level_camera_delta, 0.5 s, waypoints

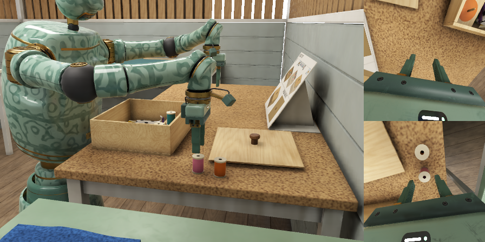R 45 321 842, 1 100 -1, -24 -1 -97, 52. L 118 240 1334, 0 100 0, -97 0 25, 46. Base. Camera 1202, 0 29 96, 100 0 0

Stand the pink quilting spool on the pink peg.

R500547500500500500500 L500500500 B500500500
